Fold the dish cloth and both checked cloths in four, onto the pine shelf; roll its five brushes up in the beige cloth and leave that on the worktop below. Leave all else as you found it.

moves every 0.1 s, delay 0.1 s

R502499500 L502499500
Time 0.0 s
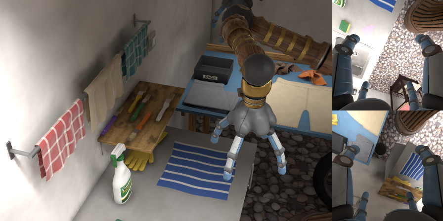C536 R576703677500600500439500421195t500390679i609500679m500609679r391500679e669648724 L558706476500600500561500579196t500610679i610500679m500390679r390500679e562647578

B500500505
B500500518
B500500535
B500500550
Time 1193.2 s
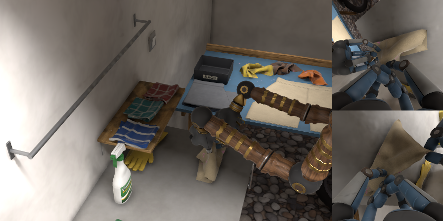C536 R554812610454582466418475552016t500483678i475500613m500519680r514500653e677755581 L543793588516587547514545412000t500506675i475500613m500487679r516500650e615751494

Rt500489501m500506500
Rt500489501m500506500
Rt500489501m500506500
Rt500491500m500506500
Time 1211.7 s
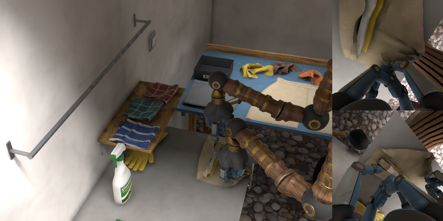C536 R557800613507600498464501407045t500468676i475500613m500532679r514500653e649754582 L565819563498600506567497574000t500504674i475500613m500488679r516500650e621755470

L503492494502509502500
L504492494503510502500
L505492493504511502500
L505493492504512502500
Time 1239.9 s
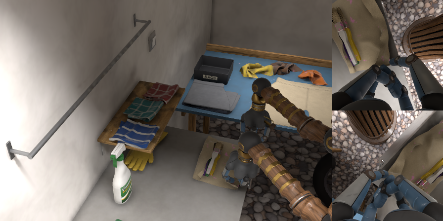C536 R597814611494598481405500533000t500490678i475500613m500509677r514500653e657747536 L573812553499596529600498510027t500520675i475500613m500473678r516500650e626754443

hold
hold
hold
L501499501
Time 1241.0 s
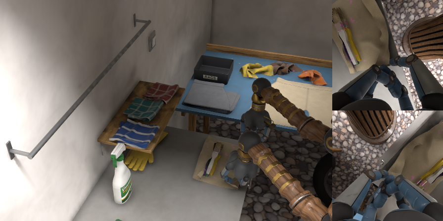C536 R597814611494598481405500533000t500490678i475500613m500509677r514500653e657747536 L573812553499596529600498510035t500520675i475500613m500466678r516500650e626754444

L500490496
L499487495
L499487494
L500488495
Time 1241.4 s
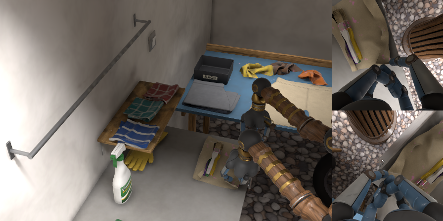C536 R597814611494598481405500533000t500490678i475500613m500509677r514500653e657747536 L573808552499596529600498510035t500520675i475500613m500466678r516500650e627754443

L500490497
L499493500499502499500
L498495503497505499500
L496496506497506499500
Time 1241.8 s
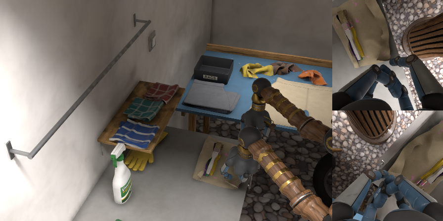C536 R597814611494598481405500533000t500490678i475500613m500509677r514500653e657747536 L572804551500596529600498509035t500520675i475500613m500466678r516500650e627754444

L494495510497506499500
L491495513496506499500
L489496515496506499500
L487497517496506499500
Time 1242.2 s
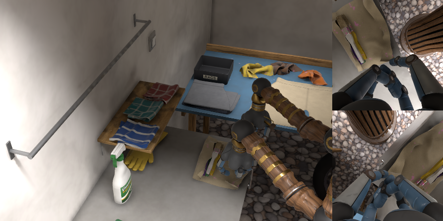C536 R597814611494598481405500533000t500490678i475500613m500509677r514500653e657747536 L569802554504597524600496499035t500520675i475500613m500466678r516500650e624755454

L485497519496506499500
L485497521496507500500
L484497521497507500500
L485497520497507499500
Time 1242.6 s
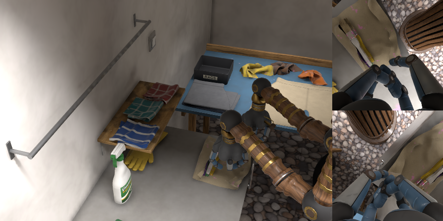C536 R597814611494598481405500533000t500490678i475500613m500509677r514500653e657747536 L563801562507598518599494491035t500520675i475500613m500466678r516500650e620755471

L486498519496506499500
L487499518496505500500
L488500517497505500500
L490501515498505500500e494493527
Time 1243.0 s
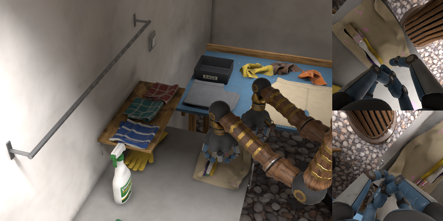C536 R597814611494598481405500533000t500490678i475500613m500509677r514500653e657747536 L556801572511599511598491480035t500520675i475500613m500466678r516500650e615753487

L490503513498504500500
L492505513498504500500
L491506512498504500500
L492506512499503500500
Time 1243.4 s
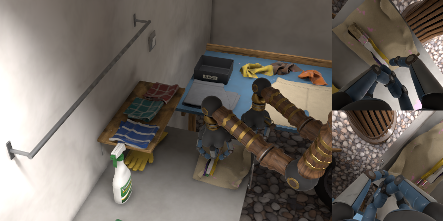C536 R597814611494598481405500533000t500490678i475500613m500509677r514500653e657747536 L551803578513599507596489474035t500520675i475500613m500466678r516500650e612749498

L493507510499503501500
L494507509499503501500
L495505508499502500500
L495505507499502500500
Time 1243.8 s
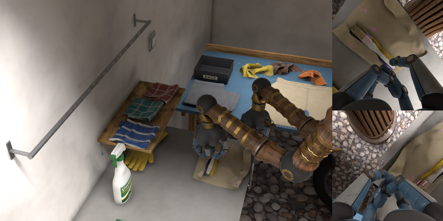C536 R597814611494598481405500533000t500490678i475500613m500509677r514500653e657747536 L547806583513599504594489469035t500520675i475500613m500466678r516500650e609747505

L496504506
L498502503500501500500
hold
R501499499
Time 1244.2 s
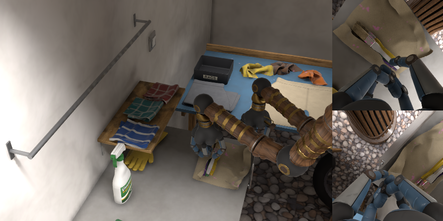C536 R597814611494598481405500533000t500490678i475500613m500509677r514500653e657747536 L546808586514599502594488467035t500520675i475500613m500466678r516500650e607745509

hold
hold
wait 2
L500499498
hold
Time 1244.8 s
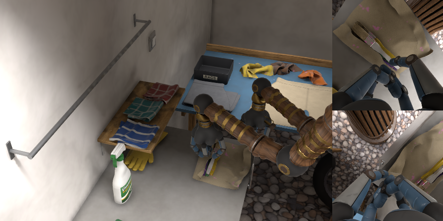C536 R597814611494598481405500533000t500490678i475500613m500509677r514500653e657747536 L546808586514599502594488467035t500520675i475500613m500466678r516500650e607745509

hold
hold
L500505499
L500510499
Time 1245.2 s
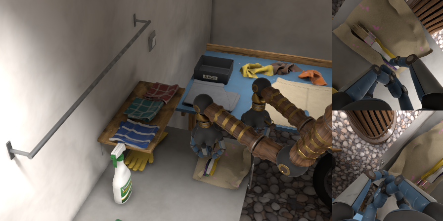C536 R597814611494598481405500533000t500490678i475500613m500509677r514500653e657747536 L545808586514599502594488467035t500520675i475500613m500466678r516500650e607745508

L499512498
L499512498
L499512498
L499510498
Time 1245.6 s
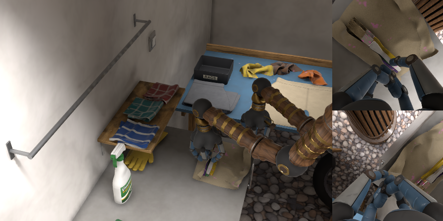C536 R597814611494598481405500533000t500490678i475500613m500509677r514500653e657747536 L545813586514599502593487467035t500520675i475500613m500466678r516500650e607745508

L499506498
hold
L501499499
hold
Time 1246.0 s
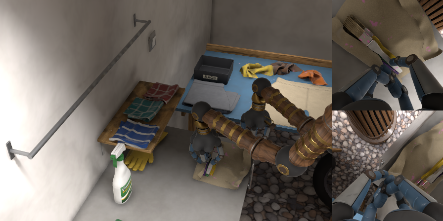C536 R597814611494598481405500533000t500490678i475500613m500509677r514500653e657747536 L544817585514599502593488467035t500520675i475500613m500466678r516500650e606745508

Lt500493502m500506500
Lt500494503
Lt500494503m500506501
Lt500491499m500506500
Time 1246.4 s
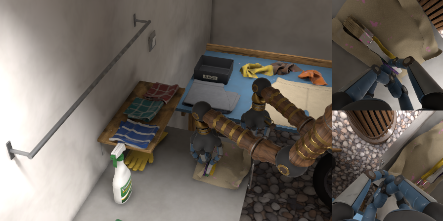C536 R597814611494598481405500533000t500490678i475500613m500509677r514500653e657747536 L544816586514599502593488467025t500515677i475500613m500470679r516500650e606745508

Lt500488496m500506500
Lt500484492m500506500
Lt500481487m500506500
Lt500491494m500506500
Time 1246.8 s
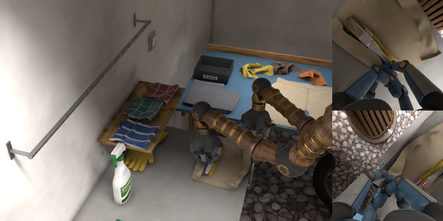C536 R597814611494598481405500533000t500490678i475500613m500509677r514500653e657747536 L544817586514599502593488467008t500503674i475500613m500476679r516500650e606745508

Lt500501500m500506500
L501499499t500504502m500506499
Lt500504503m499507499
Lm499508498
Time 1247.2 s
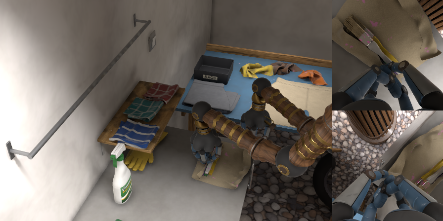C536 R597814611494598481405500533000t500490678i475500613m500509677r514500653e657747536 L544817586514599502594488467000t500499671i475500613m501481680r516500649e606745508

Lt500501501m500509497
Lm500510496
Lm500511495
Lm500511495
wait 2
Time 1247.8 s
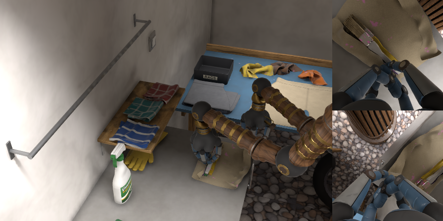C536 R597814611494598481405500533000t500490678i475500613m500509677r514500653e657747536 L544816586514599502594488467000t500504675i475500613m500488679r516500649e606745508

hold
hold
hold
hold
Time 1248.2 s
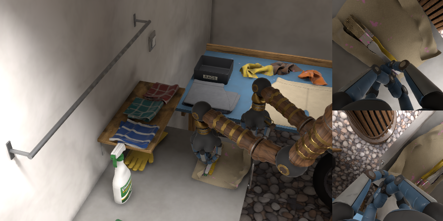C536 R597814611494598481405500533000t500490678i475500613m500509677r514500653e657747536 L544817586514599502594488467000t500504675i475500613m500490678r516500649e606745508

Lm500507496
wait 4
L500496500
L500493500
L501491500
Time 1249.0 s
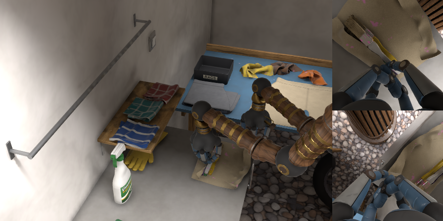C536 R597814611494598481405500533000t500490678i475500613m500509677r514500653e657747536 L544816586514599502594488467000t500505675i475500613m500490678r516500649e606745508

L501490501
L500491501
L500495500
hold
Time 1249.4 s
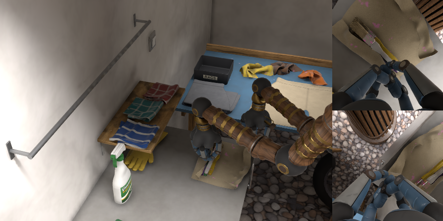C536 R597814611494598481405500533000t500490678i475500613m500509677r514500653e657747536 L544812587514599502594488467000t500505675i475500613m500490678r516500649e606744509

Lt500503500m500498499
Lt500511503m500494501
Lm500494501
Lt500511503m500494501
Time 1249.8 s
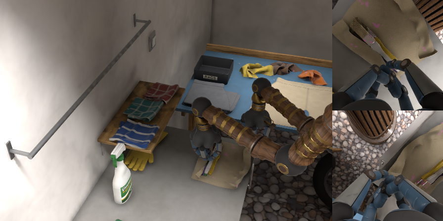C536 R597814611494598481405500533000t500490678i475500613m500509677r514500653e657747536 L544812587514599502594488467000t500508675i475500613m500488678r516500649e606744509

Lt500511502m500494501
Lt500509501m500494500
Lt500505500m500494500
Lt500500498m500494500
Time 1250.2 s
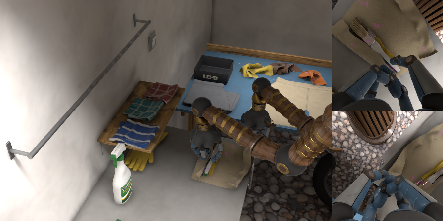C536 R597814611494598481405500533000t500490678i475500613m500509677r514500653e657747536 L544812587514599502594488467022t500522679i475500613m500481679r516500649e606744509

Lt500497497m500494500
Lt500496497m500494500
Lm500494500
Lt500499499m500494500
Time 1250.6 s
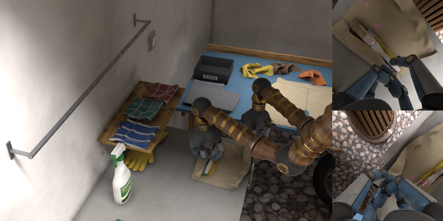C536 R597814611494598481405500533000t500490678i475500613m500509677r514500653e657747536 L544812587514599502594488467027t500520676i475500613m500473679r516500649e606744509

Lm500493500
hold
L499499496
L497499492
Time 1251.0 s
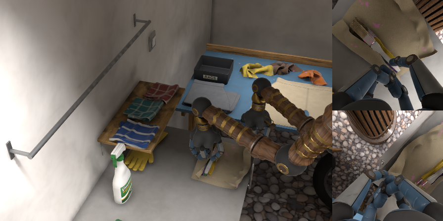C536 R597814611494598481405500533000t500490678i475500613m500509677r514500653e657747536 L544812586514599502593488467034t500520675i475500613m500467679r516500649e606744509

L495500488
L494500486
L494501487
L495502489501499500500
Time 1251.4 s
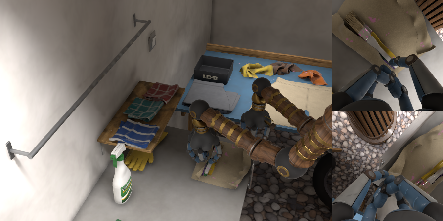C536 R597814611494598481405500533000t500490678i475500613m500509677r514500653e657747536 L541812582514599502594488467035t500520675i475500613m500466679r516500649e606745507

L496504491
L497507492500500500500
L498508495
L499509497
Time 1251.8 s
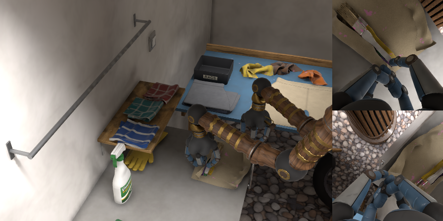C536 R597814611494598481405500533000t500490678i475500613m500509677r514500653e657747536 L539815578514599503594488467035t500520675i475500613m500466679r516500649e606746505

L500506498
L501502499
hold
Lt500498498
Lt500495497m500505500
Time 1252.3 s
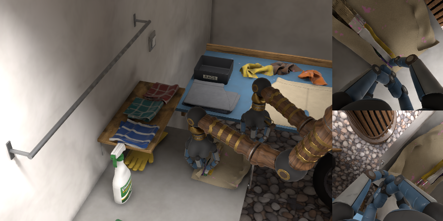C536 R597814611494598481405500533000t500490678i475500613m500509677r514500653e657747536 L539817578514599503594488467034t500520675i475500613m500466679r516500649e605746504

Lt500492502m500506501
Lt500487497
Lt500484494m500506501
Lt500481488m500506500
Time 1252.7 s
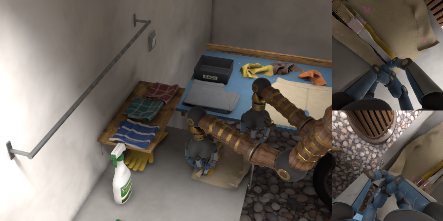C536 R597814611494598481405500533000t500490678i475500613m500509677r514500653e657747536 L539817578514599503594488467018t500509673i475500613m500471680r516500649e605746504

Lt500488492m500506500
Lt500496498m500506500
Lt500499500m500506500
Lm500506500
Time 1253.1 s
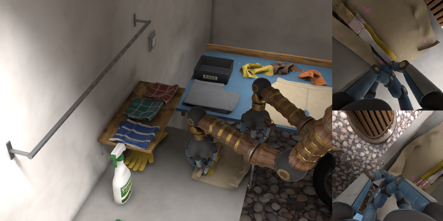C536 R597814611494598481405500533000t500490678i475500613m500509677r514500653e657747536 L539817578514599503594488467002t500498667i475500613m500477680r516499649e605746504

Lt500499500m500507499
Lm500509498
Lm500510497
Lt500499500m500510496
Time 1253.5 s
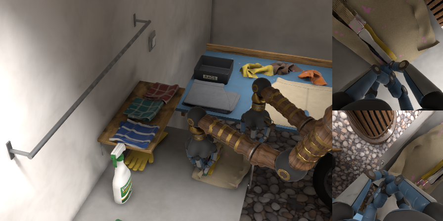C536 R597814611494598481405500533000t500490678i475500613m500509677r514500653e657747536 L539817578514599503594488467000t500499669i475500613m500484680r516500649e605746504

Lt500499500m500512495
Lt500499500m500512494
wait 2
Lt500500501
hold
Lt500501502
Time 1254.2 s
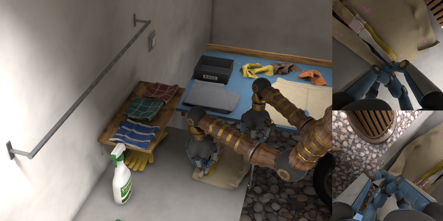C536 R597814611494598481405500533000t500490678i475500613m500509677r514500653e657747536 L539817578514599503594488467000t500500670i475500613m500486680r516500649e605746504

hold
hold
Lt500500501
hold
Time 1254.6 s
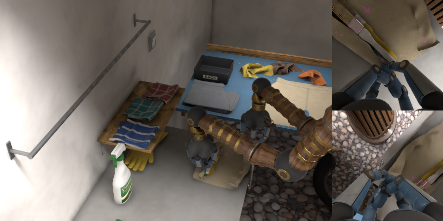C536 R597814611494598481405500533000t500490678i475500613m500509677r514500653e657747536 L539817578514599503594488467000t500502673i475500613m500490678r516500649e605746504

hold
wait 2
L501497499
L500494499
L500492500
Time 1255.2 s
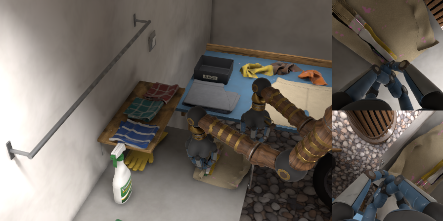C536 R597814611494598481405500533000t500490678i475500613m500509677r514500653e657747536 L539817578514599503594488467000t500503674i475500613m500489679r516500649e605746504

L500491500
L500490500
L500493500
hold
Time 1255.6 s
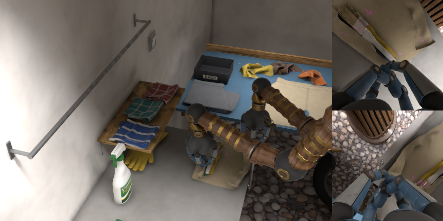C536 R597814611494598481405500533000t500490678i475500613m500509677r514500653e657747536 L538813578514599503594488467000t500503674i475500613m500489679r516500649e605746505

hold
Lt500511503m500494501
hold
Lt500511503m500494501
Lt500511503m500494501
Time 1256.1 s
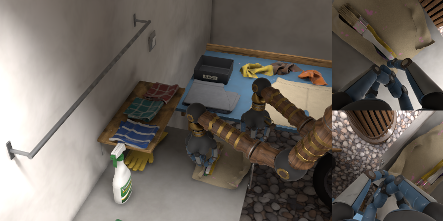C536 R597814611494598481405500533000t500490678i475500613m500509677r514500653e657747536 L538813578514599503594488467008t500512676i475500613m500485679r516500649e605746505

Lt500511502m500494501
Lt500511502m500494501
Lt500507500m500494500
Lt500502499m500494500
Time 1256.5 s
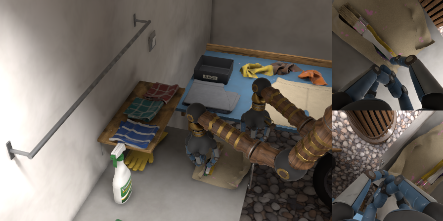C536 R597814611494598481405500533000t500490678i475500613m500509677r514500653e657747536 L538813578514599503594488467027t500525679i475500613m500478680r516500649e605746505

Lt500499498m500494500
Lt500497497m500494500
Lt500497498m500494500
Lt500498498m500494499
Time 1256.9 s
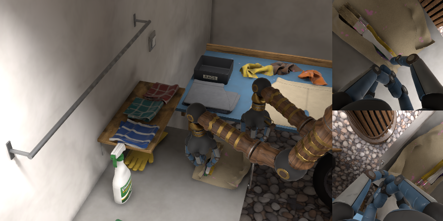C536 R597814611494598481405500533000t500490678i475500613m500509677r514500653e657747536 L538813578514599503594488467033t500524676i475500613m500472680r516500649e605746505

Lm500494499
L500499495501500501500
L498499490501500502500
L498500486501500503500
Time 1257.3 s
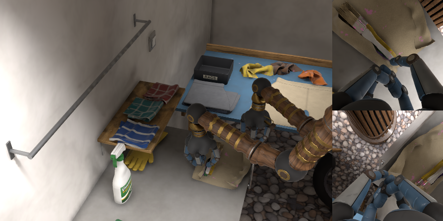C536 R597814611494598481405500533000t500490678i475500613m500509677r514500653e657747536 L538813577513599504594489467037t500522675i475500613m500466679r516500649e605746504

L498500485501500504500
L498501486501500504500
L498502489501500503500
L498504492501500502500
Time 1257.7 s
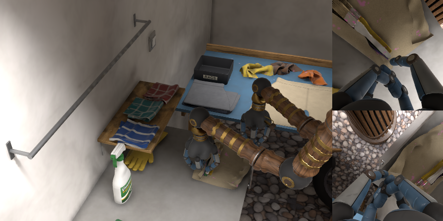C536 R597814611494598481405500533000t500490678i475500613m500509677r514500653e657747536 L537813572508600505594494467038t500522675i475500613m500465679r516500649e608749498

L499508494500499502500
L500510496
L501512498
L501512498
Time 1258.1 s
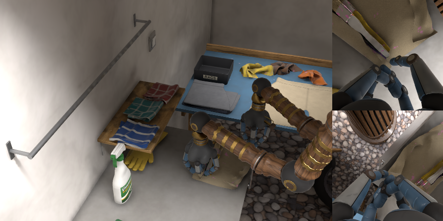C536 R597814611494598481405500533000t500490678i475500613m500509677r514500653e657747536 L536817569505600505595497468038t500522675i475500613m500465679r516500649e609750495

L500509499
L501504499
L501501499
hold
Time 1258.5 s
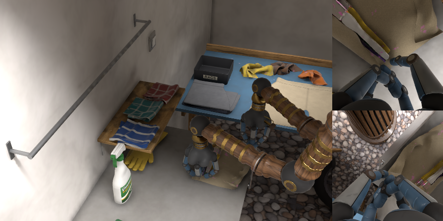C536 R597814611494598481405500533000t500490678i475500613m500509677r514500653e657747536 L536821569506600505595496468038t500522675i475500613m500465679r516500649e609750495

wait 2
Lt500493502m500506501
Lt500494504
Lm500506501
Lt500491500m500506501
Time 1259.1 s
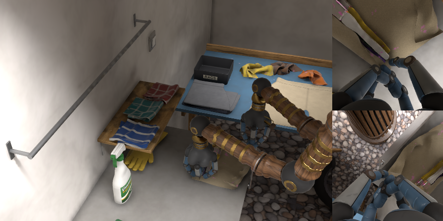C536 R597814611494598481405500533000t500490678i475500613m500509677r514500653e657747536 L536821569505600505595497468028t500517678i475500613m500469680r516500649e609750495

Lt500487496m500506500
Lt500487495m500506500
Lm500506500
Lt500496498m500506500
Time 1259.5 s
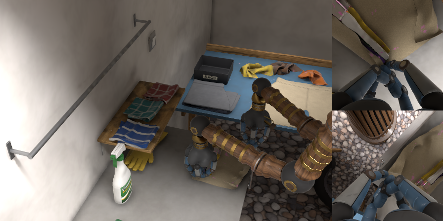C536 R597814611494598481405500533000t500490678i475500613m500509677r514500653e657747536 L536821569505600505595497468009t500504674i475500613m500475681r516500649e609750495

Lm500507499
Lt500499499m500509498
Lm500510497
Lm500510496
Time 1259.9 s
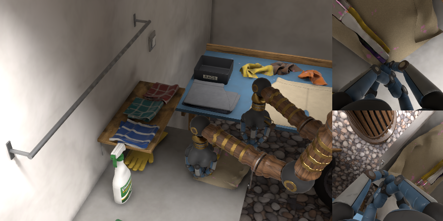C536 R597814611494598481405500533000t500490678i475500613m500509677r514500653e657747536 L536821569505600505595497468000t500502673i475500613m500482680r516500649e609750495

Lm500511495
Lm500511494
Lm500511494
Lm500511494
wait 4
L501496499
L501493499
